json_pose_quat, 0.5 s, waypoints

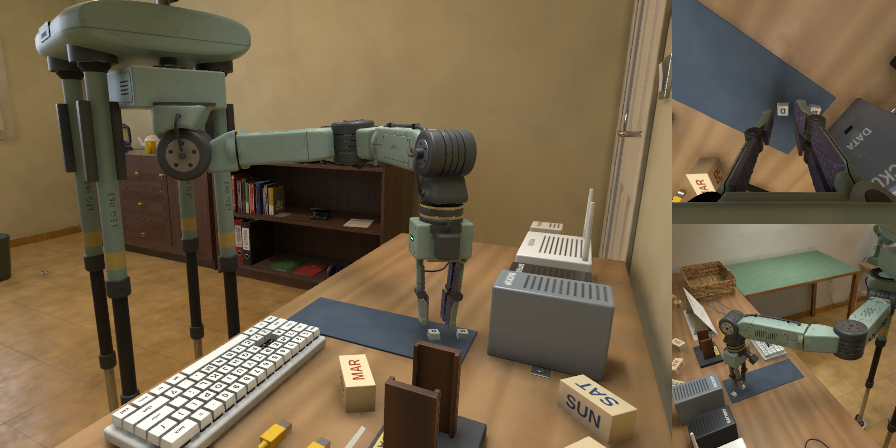R 791 145 767, 0 0 -100, 61 80 0, 26. Base. Camera 1181 -395 1061, -74 63 -23, 65 76 0
{"arm": {"position": [0.791, 0.145, 0.767], "rotation": [0.000, 0.320, 0.948, 0.001], "gripper": 0.026}, "base": [0.000, 0.000, 0.000]}

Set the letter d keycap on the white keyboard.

{"arm": {"position": [0.790, 0.144, 0.751], "rotation": [-0.001, 0.328, 0.945, 0.000]}}
